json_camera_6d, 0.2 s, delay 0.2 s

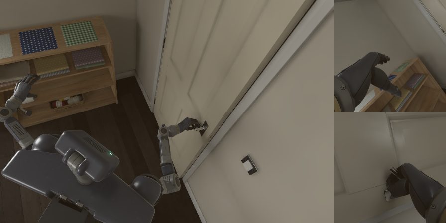R 184 101 1484, 80 34 49, 43 -90 -7, 0, tips 17 45 120, 21 57 124, 4 55 123, -12 56 121, -27 67 109. L -753 -144 1314, 12 -30 95, -27 91 32, 96, tips 15 12 123, 21 -106 124, 4 -106 125, -13 -107 122, -28 -104 102. Camera 2247, 13 -50 -85
{"right": {"position": [0.184, 0.101, 1.484], "rotation": [-0.418, -0.270, 0.868, 0.429, -0.900, -0.074], "gripper": 0.000, "thumb": [0.017, 0.045, 0.120], "index": [0.021, 0.057, 0.124], "middle": [0.004, 0.055, 0.123], "ring": [-0.012, 0.056, 0.121], "little": [-0.027, 0.067, 0.109]}, "left": {"position": [-0.753, -0.144, 1.314], "rotation": [0.954, 0.299, -0.029, -0.274, 0.907, 0.320], "gripper": 0.096, "thumb": [0.015, 0.012, 0.123], "index": [0.021, -0.106, 0.124], "middle": [0.004, -0.106, 0.125], "ring": [-0.013, -0.107, 0.122], "little": [-0.028, -0.104, 0.102]}}

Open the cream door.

{"right": {"position": [0.157, 0.119, 1.480], "rotation": [-0.375, -0.186, 0.908, 0.431, -0.902, -0.007], "gripper": 0.015, "thumb": [0.015, 0.033, 0.125], "index": [0.021, 0.063, 0.125], "middle": [0.004, 0.064, 0.126], "ring": [-0.013, 0.062, 0.121], "little": [-0.027, 0.064, 0.109]}, "left": {"position": [-0.751, -0.146, 1.315], "rotation": [0.954, 0.299, -0.029, -0.275, 0.907, 0.319], "gripper": 0.096, "thumb": [0.015, 0.012, 0.123], "index": [0.021, -0.106, 0.124], "middle": [0.004, -0.106, 0.125], "ring": [-0.013, -0.107, 0.122], "little": [-0.028, -0.104, 0.102]}}
